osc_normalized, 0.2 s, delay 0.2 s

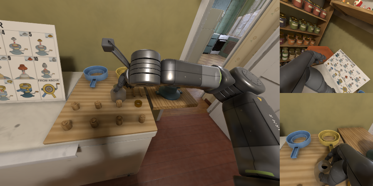R 564 -75 81, 32 46 -83, 83 -56 1, 23, tips 15 20 124, 15 73 126, 6 43 74, -10 40 66, -21 39 59. L 258 345 423, 82 -35 -46, -40 -92 -1, 96, tips 15 12 123, 21 -106 124, 4 -106 125, -13 -107 122, -28 -104 102. Base. Head -20 24. Camera 230 -31 329, 70 -31 -64, -33 -94 10

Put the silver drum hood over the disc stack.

[0.000, 0.000, 0.000, 0.000, 0.000, 0.000, 0.90, -0.002, 0.026, -0.006, 0.004, -0.022, -0.005, 0.000, 0.000, -0.017, 0.000, 0.000, -0.016, 0.000, 0.000, 0.000, 0.000, 0.000, 0.000, 0.000, 0.000, 0.000, -1.00, 0.000, 0.000, 0.000, 0.000, 0.000, 0.000, 0.000, 0.000, 0.000, 0.000, 0.000, 0.000, 0.000, 0.000, 0.000, 0.000, 0.000, 0.000, 0.000, 0.000]
